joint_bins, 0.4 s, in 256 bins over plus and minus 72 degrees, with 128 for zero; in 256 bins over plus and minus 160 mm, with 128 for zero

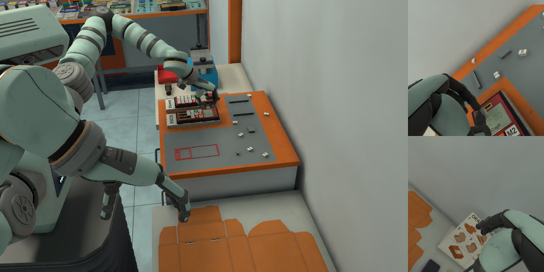R joints 27 116 28 102 149 -114 67, 364 -374 1307, 0 0 -100, 100 0 0, 81, tips 13 -10 103, 18 89 104, 3 90 105. L joints 104 106 -112 121 -130 47 -127, 463 402 974, 2 -8 -100, -98 -20 -1, 3, tips 15 -27 91, 16 -47 92, 6 -37 57. Torso joints 240. Base. Camera 448 -695 1666, 0 80 -60, 100 -2 -4

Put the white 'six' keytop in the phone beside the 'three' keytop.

127 128 128 128 128 129 127 255 128 128 128 128 128 128 128 128 128 122 142 128 151 112 128 136 0 128 128 128 128 128 128 128 128 128 128 128 128 128
